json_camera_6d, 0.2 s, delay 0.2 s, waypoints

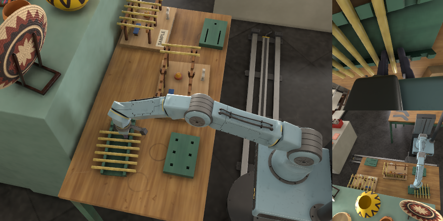R -180 110 1421, 0 53 85, 9 -84 53, 21. Base. Camera 1294, 0 -53 -85
{"arm": {"position": [-0.180, 0.110, 1.421], "rotation": [-0.996, -0.077, 0.053, 0.093, -0.844, 0.528], "gripper": 0.021}, "base": [0.000, 0.000, 0.000]}

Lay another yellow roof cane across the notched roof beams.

{"arm": {"position": [-0.179, 0.110, 1.421], "rotation": [-0.996, -0.076, 0.054, 0.093, -0.849, 0.521], "gripper": 0.000}, "base": [0.000, 0.000, 0.000]}
